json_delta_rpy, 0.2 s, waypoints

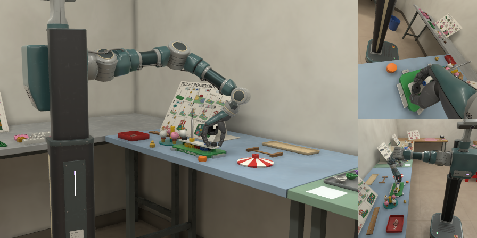R -31 -605 56, 1 -1 -100, 62 78 0, 33, tips 15 23 124, 23 71 126, 6 71 125, -10 40 66, -21 39 59. Base. Camera -1556 307 424, 89 -44 -15, -44 -90 0

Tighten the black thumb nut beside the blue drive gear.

{"arm": {"position": {"x": 1.8, "y": -0.4, "z": 0.3}, "rotation": {"roll": 0.1, "pitch": 0.5, "yaw": 28.0}, "thumb": {"thumb_x": -0.2, "thumb_y": 0.4, "thumb_z": 0.0}, "index": {"index_x": 0.0, "index_y": -0.1, "index_z": -0.5}, "middle": {"middle_x": 0.0, "middle_y": 0.1, "middle_z": 0.0}, "ring": {"ring_x": 0.0, "ring_y": 0.0, "ring_z": -0.1}, "little": {"little_x": 0.2, "little_y": 0.0, "little_z": -0.2}}, "base": {"forward": 0.0, "left": 0.1, "turn_left": 0.0}}
